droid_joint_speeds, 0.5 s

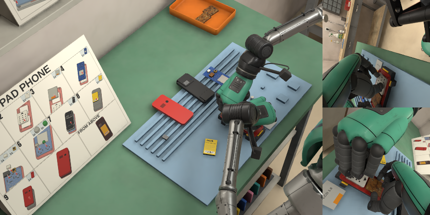R joints 73 38 -91 104 88 -47 -29, 394 14 24, 0 0 -100, 1 100 0, 19, tips 17 23 107, 17 69 108, 6 44 70, -10 40 62, -21 40 56. L joints 30 47 -51 127 72 -62 -71, 328 16 45, 39 -22 -90, 50 87 0, 7, tips 15 -31 124, 15 -61 125, 6 -44 74, -10 -40 66, -21 -39 60. Torso joints 299. Base. Camera -29 835 1180, 41 -48 -78, -77 -64 -1

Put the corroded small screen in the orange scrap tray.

[0.03, 0.01, 0.03, 0.03, 0.02, -0.04, 0.02, 0.96, 0.000, 0.000, 0.000, 0.000, -0.002, -0.001, 0.000, 0.000, -0.008, 0.000, 0.001, -0.006, -0.002, 0.002, -0.007, 0.00, 0.00, 0.00, 0.00, 0.00, 0.00, 0.00, 0.93, 0.003, -0.002, 0.001, 0.001, -0.002, 0.000, 0.000, 0.000, 0.000, 0.000, 0.000, 0.000, 0.000, 0.000, 0.000, 0.000, 0.000, 0.000, 0.000]
